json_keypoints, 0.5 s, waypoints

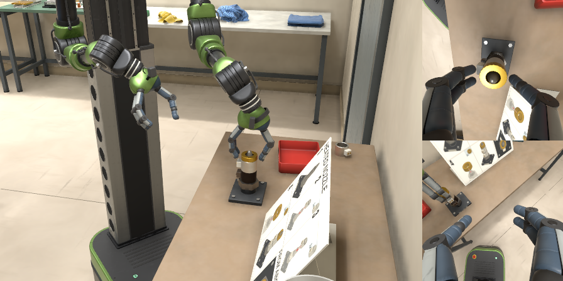R 497 -130 259, 64 7 -77, 11 -99 0, 73, tips 0 -46 146, 12 45 147, -12 45 147. L 620 87 139, -7 -6 -100, 71 70 -9, 57, tips 0 38 145, 12 -37 147, -12 -36 146. Base. Camera 1539 -621 765, -76 47 -45, 54 84 -1
{"right": {"points": [420.0, -138.8, 351.3, 491.7, -83.8, 259.5, 501.9, -176.7, 259.4], "thumb": [0.0, -46.1, 145.6], "index": [11.5, 44.5, 146.6], "middle": [-11.5, 44.5, 146.6]}, "left": {"points": [628.0, 94.0, 258.7, 647.5, 114.0, 135.8, 592.7, 60.2, 142.6], "thumb": [0.0, 37.6, 145.0], "index": [11.5, -36.9, 146.9], "middle": [-11.5, -36.4, 146.2]}, "base": [0.0, 0.0, 0.000]}

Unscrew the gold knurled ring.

{"right": {"points": [420.6, -138.0, 351.1, 492.2, -82.8, 259.3, 502.5, -176.3, 259.3], "thumb": [0.0, -46.4, 145.6], "index": [11.5, 44.9, 146.7], "middle": [-11.5, 44.9, 146.7]}, "left": {"points": [629.7, 88.4, 259.2, 659.9, 86.5, 136.8, 582.5, 90.2, 142.3], "thumb": [0.0, 38.6, 145.1], "index": [11.5, -37.4, 146.0], "middle": [-11.5, -37.1, 146.1]}}
